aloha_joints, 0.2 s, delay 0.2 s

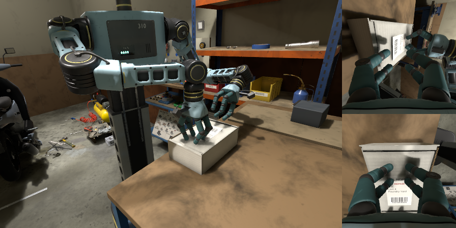R joints 68 6 -87 81 -112 87 61, 434 52 939, 2 1 -100, -97 -23 -2, 23, tips 18 -19 131, 19 20 131, -19 20 131, -19 -20 131. L joints -14 31 12 111 -89 82 -73, 391 209 974, 21 -84 -50, 12 -48 87, 32, tips 19 22 131, 19 -26 132, -19 -22 131, -19 22 131. Torso joints 796. Base. Camera 867 -291 1257, -79 47 -39, 53 85 -6
[-0.245, 0.547, 0.211, 1.944, -1.555, 1.431, -1.276, 0.29, 0.019, 0.022, 0.131, 0.019, -0.026, 0.132, -0.019, -0.022, 0.131, -0.019, 0.022, 0.131, 1.187, 0.106, -1.512, 1.416, -1.963, 1.516, 1.072, 0.21, 0.018, -0.019, 0.131, 0.019, 0.020, 0.131, -0.019, 0.020, 0.131, -0.019, -0.020, 0.131, 0.796, 0.000, 0.000, 0.000]

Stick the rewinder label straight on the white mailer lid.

[-0.237, 0.548, 0.206, 1.939, -1.556, 1.431, -1.273, 0.29, 0.019, 0.022, 0.131, 0.019, -0.025, 0.132, -0.019, -0.023, 0.131, -0.019, 0.023, 0.131, 1.179, 0.101, -1.518, 1.389, -1.958, 1.514, 1.058, 0.21, 0.019, -0.020, 0.131, 0.019, 0.015, 0.130, -0.019, 0.016, 0.130, -0.019, -0.019, 0.131, 0.795, 0.000, 0.000, 0.000]
